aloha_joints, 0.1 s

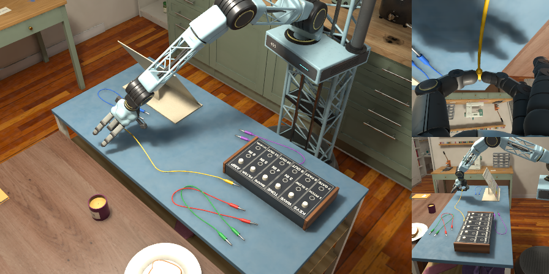R joints -14 62 -25 78 -15 30 -4, 928 -136 71, 25 -46 -85, 93 37 7, 5, tips 0 -17 159, 30 105 172, 0 11 161, -30 93 177. Torso joints 591. Base. Camera 1332 1197 1325, -38 -60 -70, -84 54 0
[-0.246, 1.078, -0.429, 1.354, -0.258, 0.522, -0.070, 0.03, 0.000, -0.017, 0.159, 0.030, 0.105, 0.172, 0.000, 0.011, 0.161, -0.030, 0.093, 0.177, 0.591, 0.000, 0.000, 0.000]

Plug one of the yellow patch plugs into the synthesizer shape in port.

[-0.119, 1.098, -0.345, 1.222, -0.221, 0.609, -0.157, 0.00, 0.000, -0.007, 0.153, 0.030, 0.101, 0.174, 0.000, -0.004, 0.152, -0.030, 0.094, 0.176, 0.591, 0.000, 0.000, 0.000]
